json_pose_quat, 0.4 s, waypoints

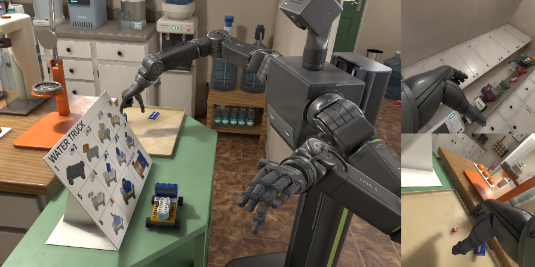R 564 -392 105, -1 1 -100, 99 17 -1, 51, tips 12 -4 105, 12 83 105, 5 36 62, -8 34 56, -18 33 50. L 420 517 338, 66 56 -50, -38 -32 -87, 81, tips 13 10 103, 18 -89 104, 3 -90 105, -11 -90 102, -24 -88 86. Base. Camera 596 888 690, -21 -86 -47, -98 22 4
{"right": {"position": [0.564, -0.392, 0.105], "rotation": [0.008, -0.645, -0.764, -0.001], "gripper": 0.051, "thumb": [0.012, -0.004, 0.105], "index": [0.012, 0.083, 0.105], "middle": [0.005, 0.036, 0.062], "ring": [-0.008, 0.034, 0.056], "little": [-0.018, 0.033, 0.050]}, "left": {"position": [0.420, 0.517, 0.338], "rotation": [0.453, -0.786, 0.364, -0.212], "gripper": 0.081, "thumb": [0.013, 0.010, 0.103], "index": [0.018, -0.089, 0.104], "middle": [0.003, -0.090, 0.105], "ring": [-0.011, -0.090, 0.102], "little": [-0.024, -0.088, 0.086]}, "base": [0.000, 0.000, 0.000]}

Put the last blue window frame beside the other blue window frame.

{"right": {"position": [0.614, -0.494, 0.084], "rotation": [0.000, -0.613, -0.790, -0.002], "thumb": [0.012, -0.003, 0.105]}, "left": {"rotation": [0.453, -0.786, 0.364, -0.211], "middle": [0.003, -0.089, 0.105]}}
